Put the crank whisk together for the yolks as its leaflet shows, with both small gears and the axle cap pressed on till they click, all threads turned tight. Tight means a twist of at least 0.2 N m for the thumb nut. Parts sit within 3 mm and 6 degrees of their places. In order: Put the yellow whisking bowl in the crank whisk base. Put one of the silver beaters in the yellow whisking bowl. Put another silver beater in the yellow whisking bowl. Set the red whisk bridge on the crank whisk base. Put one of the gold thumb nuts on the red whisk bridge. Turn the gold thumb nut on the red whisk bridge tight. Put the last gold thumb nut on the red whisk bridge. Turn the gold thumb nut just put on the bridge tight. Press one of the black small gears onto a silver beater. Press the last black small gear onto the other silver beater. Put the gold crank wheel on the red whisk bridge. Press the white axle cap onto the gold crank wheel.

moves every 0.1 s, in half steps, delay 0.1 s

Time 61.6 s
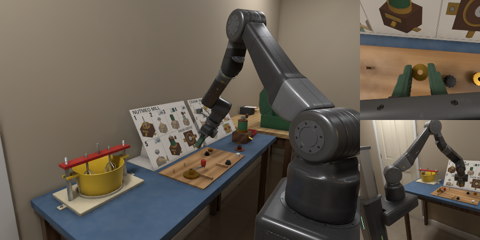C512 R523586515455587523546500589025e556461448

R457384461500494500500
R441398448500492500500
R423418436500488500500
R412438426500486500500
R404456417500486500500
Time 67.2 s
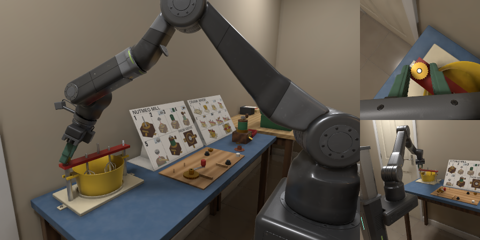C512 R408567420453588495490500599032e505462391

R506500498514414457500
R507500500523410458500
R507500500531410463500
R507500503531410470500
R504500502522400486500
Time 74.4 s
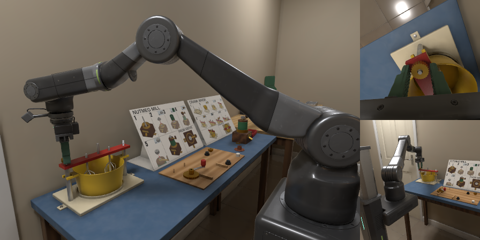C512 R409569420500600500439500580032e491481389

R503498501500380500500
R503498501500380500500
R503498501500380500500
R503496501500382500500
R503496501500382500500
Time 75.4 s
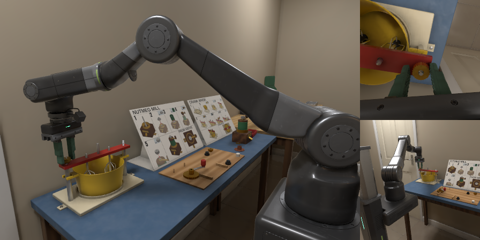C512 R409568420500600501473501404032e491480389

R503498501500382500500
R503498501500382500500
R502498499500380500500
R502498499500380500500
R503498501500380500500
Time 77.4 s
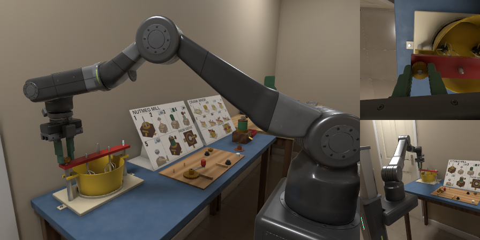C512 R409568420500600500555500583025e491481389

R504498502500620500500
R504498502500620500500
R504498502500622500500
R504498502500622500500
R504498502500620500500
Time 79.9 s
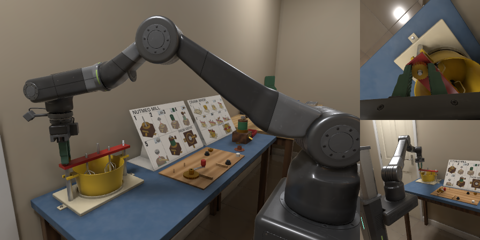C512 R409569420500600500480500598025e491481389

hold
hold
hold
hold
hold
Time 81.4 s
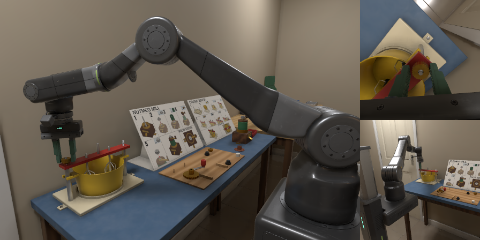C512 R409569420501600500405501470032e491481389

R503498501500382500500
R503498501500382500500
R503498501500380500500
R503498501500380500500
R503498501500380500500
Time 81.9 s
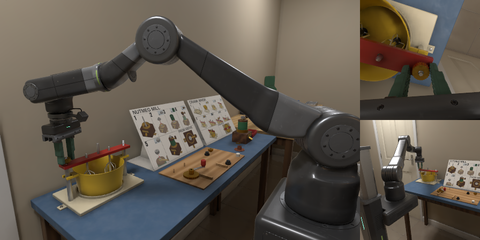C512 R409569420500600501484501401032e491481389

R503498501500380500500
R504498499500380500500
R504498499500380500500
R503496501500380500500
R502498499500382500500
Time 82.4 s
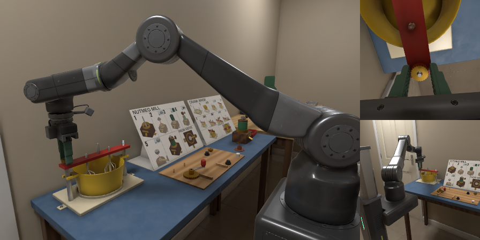C512 R409569420500600500581500442032e491480389

R502498499500382500500
R503498501500380500500
R503498501498380501500
R503498501498380501500
R503498501500380500500
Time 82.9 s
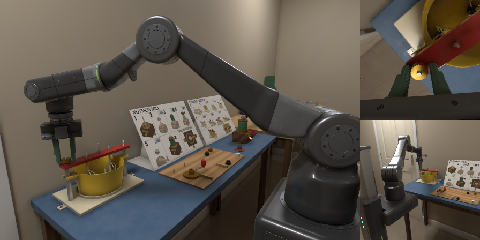C512 R409569420500600499589500546032e491481389

R503498501500388500468
R503498501500430500500
R503498501501474502500
hold
R504496502500508500500
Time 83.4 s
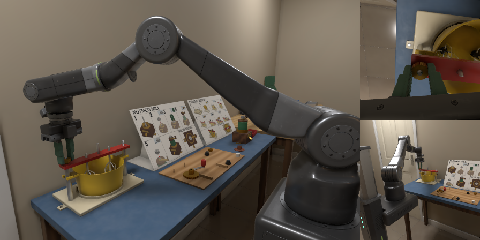C512 R409569420500600500542500591025e491481389

R504498502500550500500
R504498502500596500500
R504498502500618500500
R504498502500620500500
R504498502500620500500
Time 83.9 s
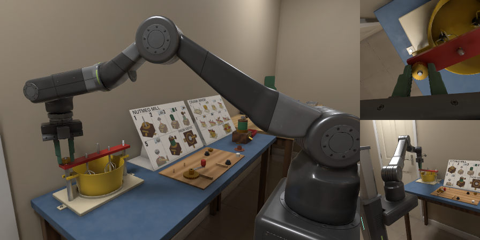C512 R409569420500600500590500544025e491481389

R504498502500622500500
R504498502500622500500
R504498502500622500500
R504498502500622500500
R505498504500622500500
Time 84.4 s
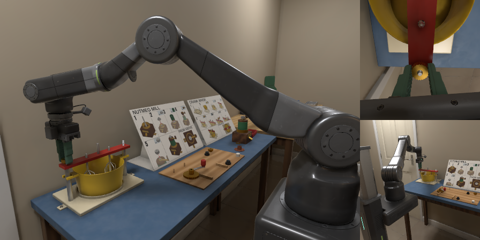C512 R408569420500600500580500440025e491481389

R507498503500622500500
R507498503500622500500
R507498503502622499500
R507498503502622499500
R506498501500622500500
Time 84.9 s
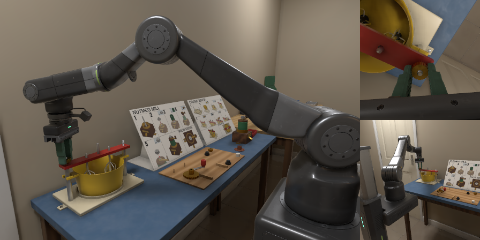C512 R408569420500600500482500402025e491481389

R506498501500622500500
R506498501500622500500
R506498501499622498500
R506498501499622498500
R506498501500622500500
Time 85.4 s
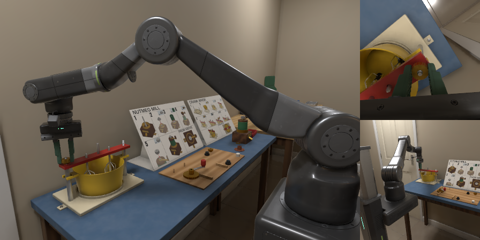C512 R408569420500600500404500473025e491481389

R506498501500622500500
R506498501500622500500
R506498501500622500500
R506498501500622500500
R506498501500622500500
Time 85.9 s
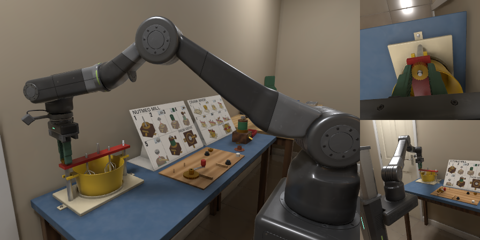C512 R409569420500600500433500574025e491481389

R506498501500614500510
R504498502500572500507
R504498502500528500500
hold
hold
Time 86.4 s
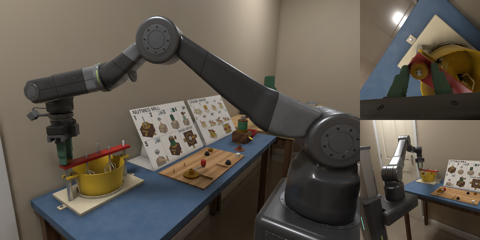C512 R409569421500600500491500600035e491481389

hold
hold
hold
hold
R504498499500452500500
R504498499500402500500
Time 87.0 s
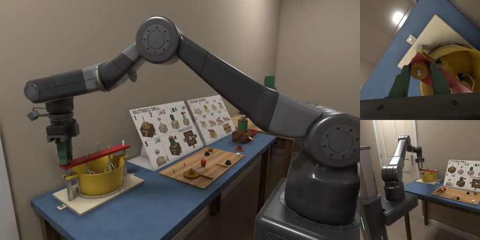C512 R409569420500600500488500599032e491481389

R503496501500382500500
R503496501500380500500
R503498501500380500500
R503498501500380500500
R503498501500380500500
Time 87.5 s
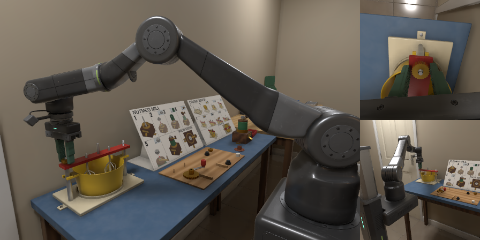C512 R409569420500600500407500535032e491481389

R503498501500382500500
R502498499500382500500
R503498501500380500500
R503498501500380500500
R503498501500380500500
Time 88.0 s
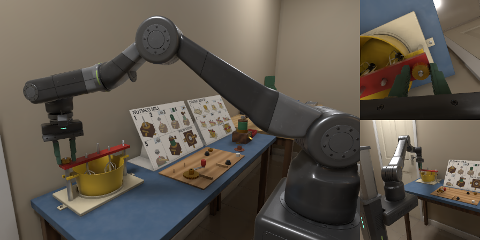C512 R409569420500600501426500432032e491481389

R503498501500380500500
R503498501500380500500
R503498501500380500500
R503498501500382500500
R503498501500382500500
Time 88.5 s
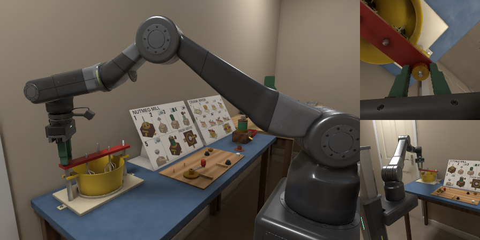C512 R409569420500600500528500404032e491481389

R503496501500380500500
R503498501500380500500
R503498501500380500500
R503498501500380500500
R502498499501380502500
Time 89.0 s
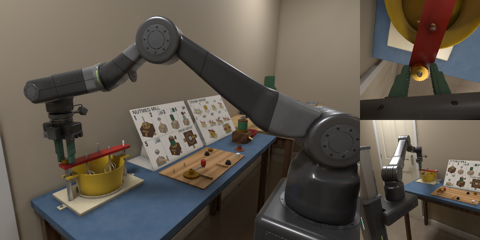C512 R409569420500600500598500482032e491481389

R502498499501380502500
R504496499500380500500
R503498501500382500500
R503498501498390501468
R503498501500430500500
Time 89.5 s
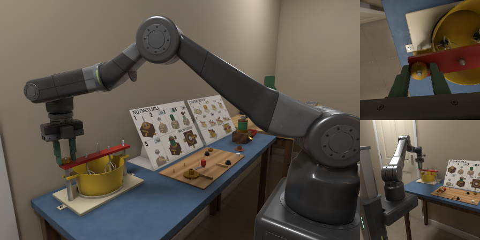C512 R409569420500600500561500579032e491481389

R503498501500474500500
hold
R504498502500508500500
R504498502500550500500
R504498502500594500500
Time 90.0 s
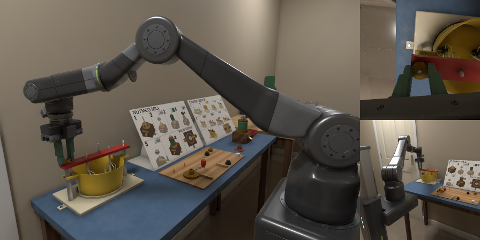C512 R409569420500600500548500588025e491481389

R504498502500616500500
R504498502500620500500
R504498502500622500500
R504498502500622500500
R504498502500622500500
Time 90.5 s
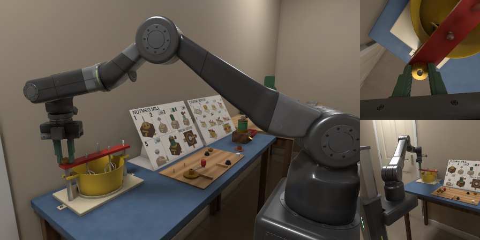C512 R408569420500600500600500501025e491481389

R504498502500622500500
R504498502500620500500
R504498502500620500500
R506498501500622500500
R507498503500622500500
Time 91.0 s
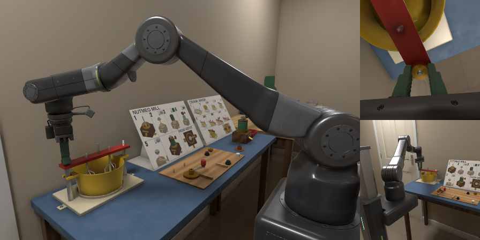C512 R408569420500600500546500411025e491481389

R507498503500622500500
R507498503500622500500
R506498501500622500500
R506498501500620500500
R506498501500620500500
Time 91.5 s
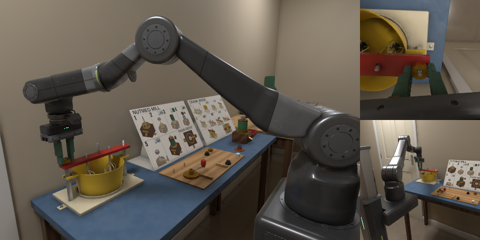C512 R408569420500600500441500420025e491481389

R506498501500622500500
R506498501500622500500
R506498501500622500500
R506498501500622500500
R506498501500622500500
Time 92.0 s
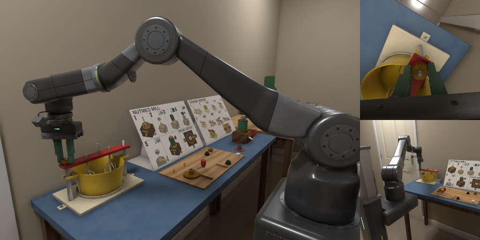C512 R408569420500600500401500517025e491481389

R506498501500622500500
R506498501500620500500
R506498501500620500500
R506498501500614500510
R504498502500574500507
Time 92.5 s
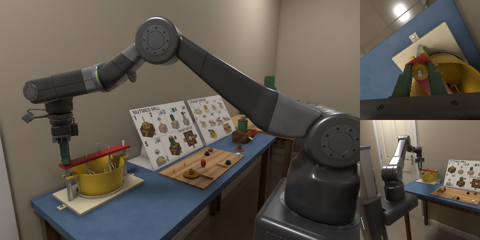C512 R409569420500600500470500595025e491481389

hold
hold
hold
hold
hold
hold
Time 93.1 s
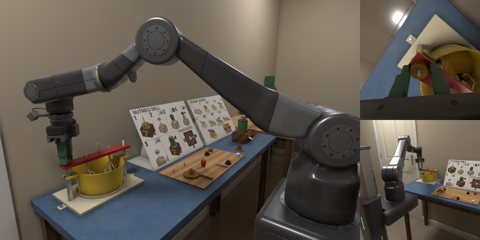C512 R409569420500600500492500600032e491481389

R504498499500452500500
R504498499500402500500
R503498501498382501500
R503498501498382501500
R503498501500380500500
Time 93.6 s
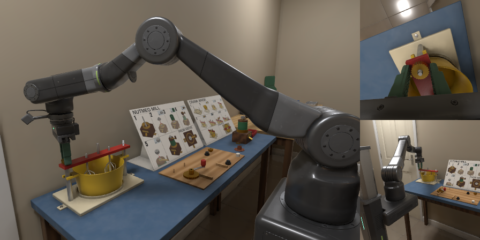C512 R409569420500600499431501572032e491481389

R502498499500380500500
R503498501500380500500
R503498501500380500500
R503496501500380500500
R503498501500380500500
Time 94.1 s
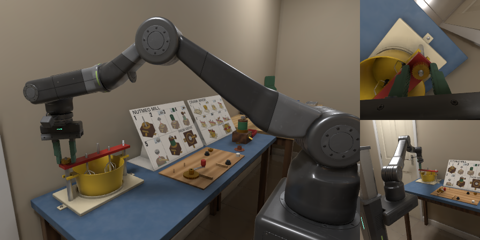C512 R409569420501600500405501470032e491481389

R503498501500382500500
R503498501500382500500
R503498501500380500500
R503498501500380500500
R503498501500380500500
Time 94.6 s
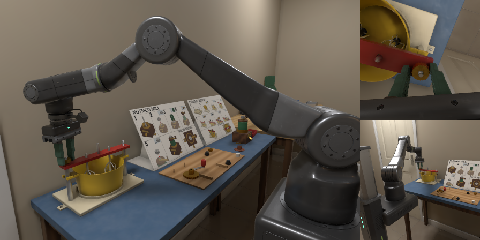C512 R409570420500600501484501401032e491481389

R503498501500380500500
R503498501500380500500
R503496501500380500500
R503496501500382500500
R503498501500382500500
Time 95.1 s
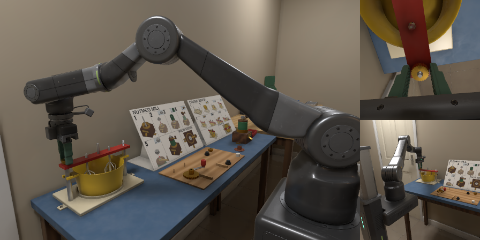C512 R409569420500600500581500442032e491481389

R503498501500380500500
R502498499500380500500
R502498499500380500500
R504498499500380500500
R504498499498380501500
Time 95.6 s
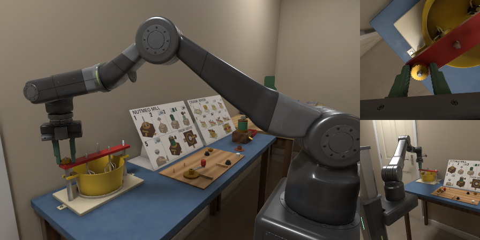C512 R409569420500600500589500546032e491481389

R503498501498388501468
R503498501500430500500
R503498501500474500500
hold
hold
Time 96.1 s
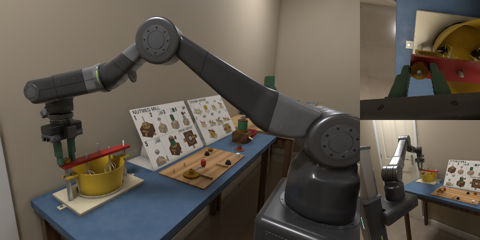C512 R409569420500600499543500591032e491481389

hold
hold
hold
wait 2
R504498502500508500500
R504498502500548500500
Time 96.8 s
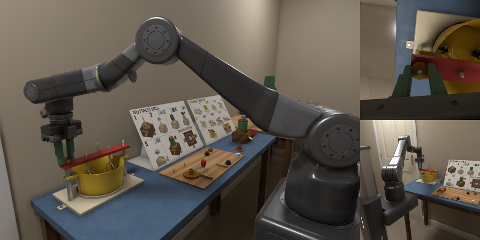C512 R409569420500600499543501590025e491481389

R504498502500592500500
R504498502500612500500
R504498502500616500500
R504498502500618500500
R504498502500618500500
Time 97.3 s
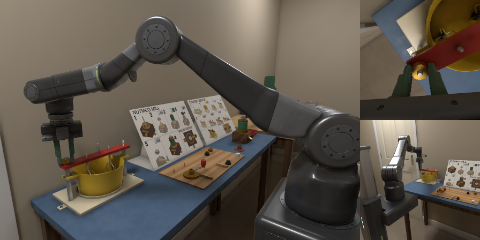C512 R409570420500600499593501536025e491481389

R504498502500618500500
R505498504500618500500
R505498504500618500500
R505498504500616500500
R507498503500616500500
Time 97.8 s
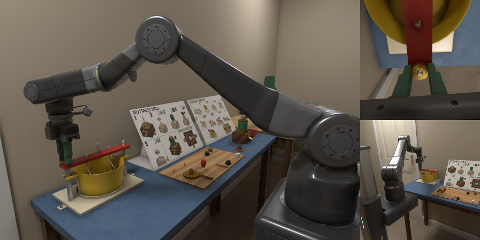C512 R408570420499600500576501435025e491481389

R507498503500618500500
R507498503499618498500
R506498501499618498500
R501498502502618499500
R502498503502620499500
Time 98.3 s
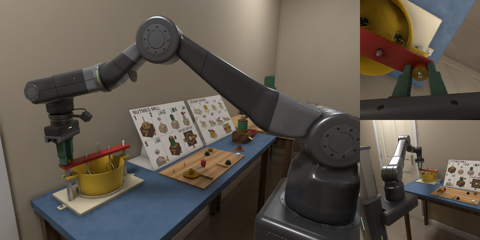C512 R409570420500600500481500402025e491481389

R502498503500620500500
R502498503501612502500
R505498504500572500500
R504498502500528500500
hold
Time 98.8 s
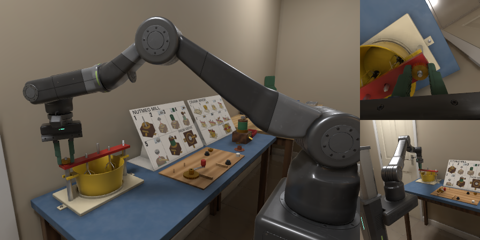C512 R409570420500600500409500458025e491481389

R504498502502502499500
hold
hold
R505498504500500500510
hold
hold
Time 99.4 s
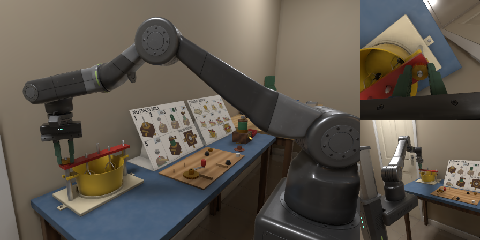C512 R408570420500600500408500460025e491481389

hold
hold
hold
hold
hold
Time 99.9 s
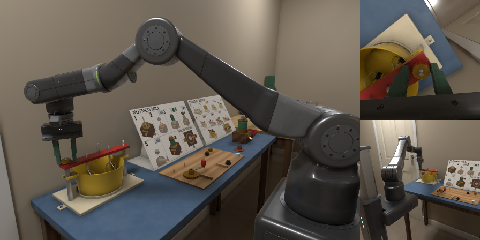C512 R409570421501600500408500460035e491481389

R503498498
hold
R502496499
hold
hold
hold
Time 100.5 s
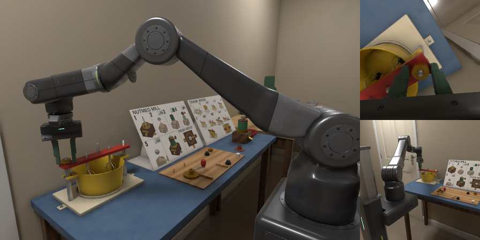C512 R409570420501600500408501460035e491481389

R504482499
R504466499
R507456503500498500500
R516458509500496500500
R534460526501496504500
R558466543501494509508
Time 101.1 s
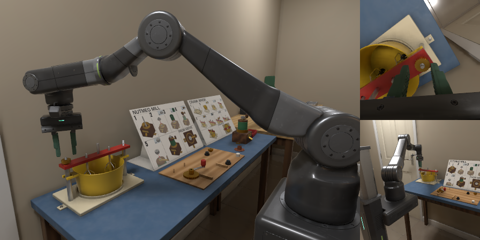C512 R410562421501600500409501459035e493477389

R580472562505490518500
R590480574511486524500
R593486582517482529500
R590494584523478531500
R592500588529472526500
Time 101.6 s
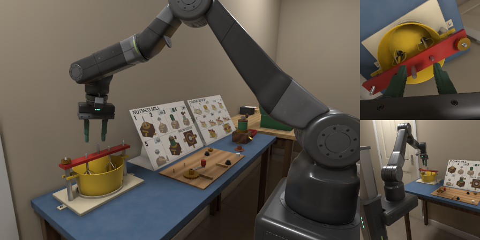C512 R430556438482598506415488449043e512455395

R590506589535466520500
R590510589537460509500
R590512589539454501500
R592514588539450491500
R591516586538448482500
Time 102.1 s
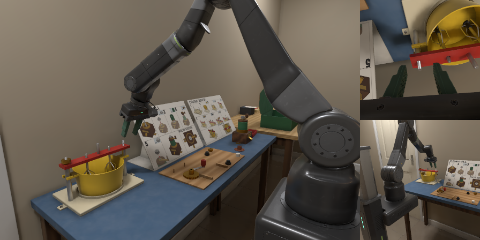C512 R454558461463589525439497421043e529445401

R588518581535446477500
R585520578533444473500
R584520576531446470500
R584522576529446468500
R585524578528446467500
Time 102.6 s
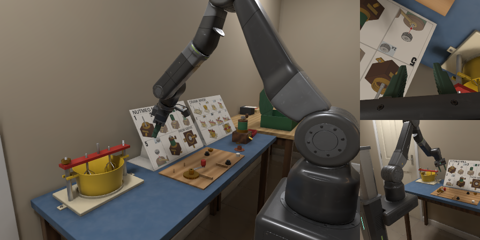C512 R477563483466588535488532406043e535445412

R590526577526446463500
R594526579521450460500
R598530582516454456500
R599532580510460450500
R599534580507466445500
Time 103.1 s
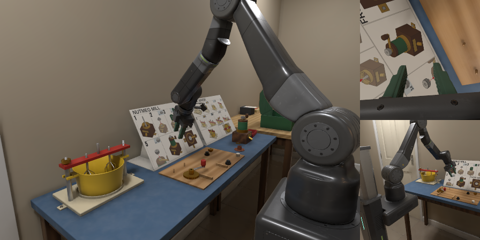C512 R501571504479590539545544422043e540450426

R599536580503474443500
R601538579499482445500
R600540578500488450500
R597540577500492457500
R585542570502496467500
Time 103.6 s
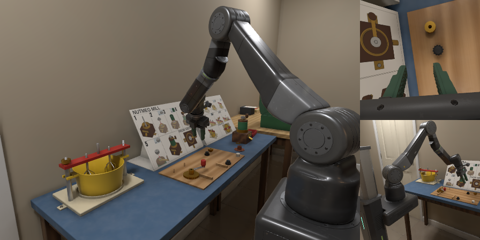C512 R528581526515591538576514437043e541463443

R572542560502498477500
R548538540501498487500
R526528521504496495500
R510514508
hold
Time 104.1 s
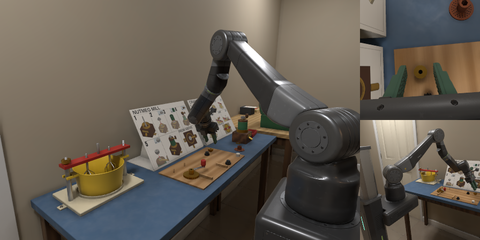C512 R544592540530587540580500440043e544476455

R499498498500500500500
hold
R501498497
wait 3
R498496497
hold
